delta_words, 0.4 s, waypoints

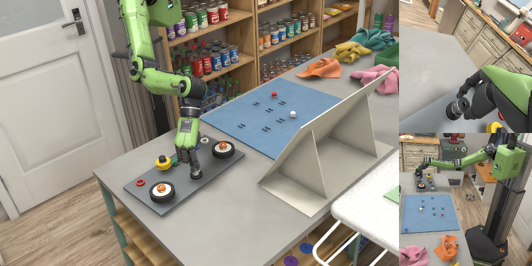R -98 693 917, 0 100 0, -31 0 -95, 5, tips 0 32 125, 29 59 126, 7 45 70, -10 41 63. Base. Camera 760, -6 54 84, 99 12 0

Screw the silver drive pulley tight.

R right 0 cw 1 close 5t515506498i491493496m500500499r500500500 B500500500
